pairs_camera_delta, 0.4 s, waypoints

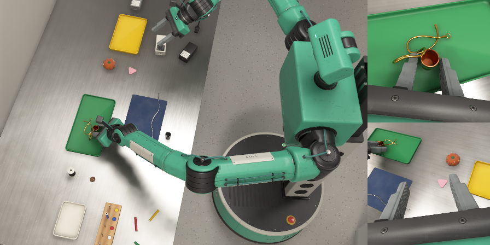R -99 -334 1782, -79 48 38, -33 -85 41, 60. L -343 31 1830, -65 -7 76, 56 -72 41, 32. Camera 1686, 7 -45 -89

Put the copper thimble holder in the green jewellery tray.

R: position x=+0 y=+0 z=+0 rotation rx=+0.1 ry=+0.0 rz=-0.1 | L: position x=+26 y=+7 z=-22 rotation rx=+0.4 ry=+0.2 rz=+0.0 grip=+7
